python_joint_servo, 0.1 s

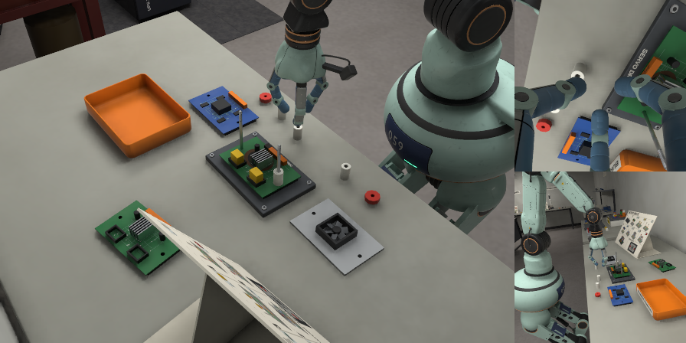R joints 8 -1 133 2 37 -12, 300 -45 96, 1 -1 -100, 100 4 1, 32, tips 0 -24 146, 21 12 147, -21 12 146. Torso joints 212. Base. Camera 751 629 732, -34 -63 -70, -88 48 0
arm.servo_j([0.139, -0.014, 2.330, 0.034, 0.638, -0.206])
arm.gripper.move(0.032)
arm.move_thumb(0.000, -0.024, 0.146)
arm.move_index(0.021, 0.012, 0.147)
arm.move_middle(-0.021, 0.012, 0.146)
torso.move(0.212)
base.move(0.000, 0.000, 0.000)

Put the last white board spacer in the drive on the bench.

arm.servo_j([0.039, -0.006, 2.207, 0.002, 0.762, 0.023])
